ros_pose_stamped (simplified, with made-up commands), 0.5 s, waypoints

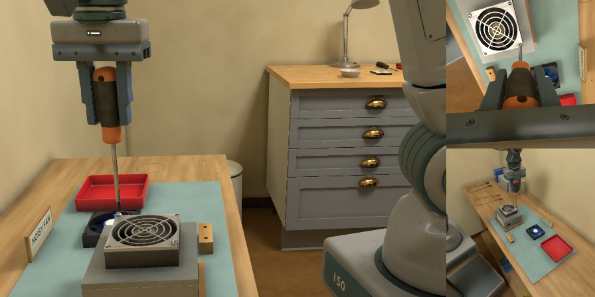R 492 -142 276, -1 -2 -100, 93 -37 0, 32. Camera 504 438 408, -27 -91 -30, -96 28 0
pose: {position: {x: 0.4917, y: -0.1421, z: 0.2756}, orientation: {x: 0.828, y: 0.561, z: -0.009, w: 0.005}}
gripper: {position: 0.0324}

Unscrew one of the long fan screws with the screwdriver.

pose: {position: {x: 0.4944, y: -0.1447, z: 0.2683}, orientation: {x: 0.973, y: 0.229, z: -0.011, w: 0.006}}
gripper: {position: 0.0225}
